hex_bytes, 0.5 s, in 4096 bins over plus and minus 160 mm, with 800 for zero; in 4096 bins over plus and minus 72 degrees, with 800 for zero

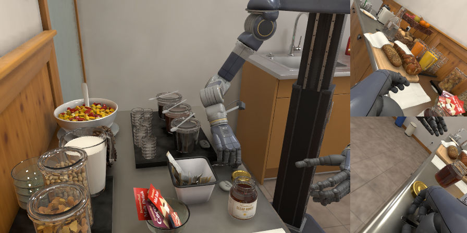R 181 547 834, 1 100 0, 36 -1 -93, 10, tips 17 30 106, 18 65 108, 7 44 74, -10 41 66, -21 39 60. L 325 425 600, -97 26 5, 5 0 100, 88, tips 15 5 124, 21 -98 125, 4 -98 125, -13 -99 121, -28 -99 105. Camera 546, 0 41 91, 100 0 0

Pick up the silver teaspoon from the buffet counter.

7F48058288087F67C2E51800800800800800800800800800800800800800800800800800800800800800158800800800800800800800800800800800800800800800
